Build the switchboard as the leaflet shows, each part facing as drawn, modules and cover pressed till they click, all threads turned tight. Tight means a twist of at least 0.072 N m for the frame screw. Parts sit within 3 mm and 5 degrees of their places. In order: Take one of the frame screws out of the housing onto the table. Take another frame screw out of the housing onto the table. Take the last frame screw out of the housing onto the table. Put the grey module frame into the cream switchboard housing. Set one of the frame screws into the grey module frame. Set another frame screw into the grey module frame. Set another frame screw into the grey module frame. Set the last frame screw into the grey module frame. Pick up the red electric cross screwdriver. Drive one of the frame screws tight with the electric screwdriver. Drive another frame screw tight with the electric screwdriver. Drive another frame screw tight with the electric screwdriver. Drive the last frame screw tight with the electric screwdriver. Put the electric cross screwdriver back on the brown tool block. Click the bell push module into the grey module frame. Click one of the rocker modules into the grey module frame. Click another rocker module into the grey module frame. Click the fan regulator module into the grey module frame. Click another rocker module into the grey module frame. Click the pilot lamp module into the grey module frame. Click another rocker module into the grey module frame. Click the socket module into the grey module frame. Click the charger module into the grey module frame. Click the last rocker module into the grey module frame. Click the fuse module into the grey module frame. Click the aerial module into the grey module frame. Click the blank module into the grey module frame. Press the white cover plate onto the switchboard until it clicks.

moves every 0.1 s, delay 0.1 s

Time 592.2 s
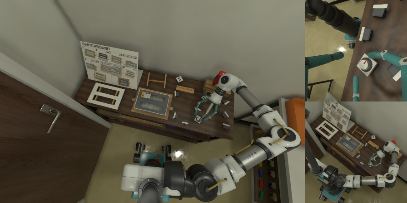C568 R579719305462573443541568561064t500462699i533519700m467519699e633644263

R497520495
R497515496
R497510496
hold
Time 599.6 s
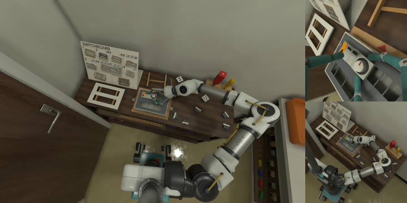C568 R498717346434574516572568483059t500462699i529520699m472520699e616636287

Ri503499501m497500501
Ri503499501m497500501
R498492499m497500500
R498482499m497500500
R495473503500501489500m499499500e483469508
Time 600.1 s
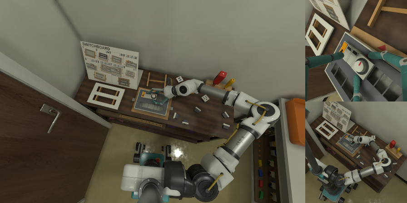C568 R498717346434574516572568483063t500462699i532519700m468520700e616636287

R491471510499502472500
R486477518499504455500e414426542
R484488523499505445500e390442550
R487500520500505453500e405477544
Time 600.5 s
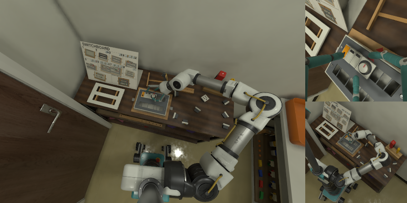C568 R496710349454587516585549482063t500462699i533519700m467519700e601619294

R492510513501504470500e437499530
R498516505501502486500e473510516
R502517500
R501515498
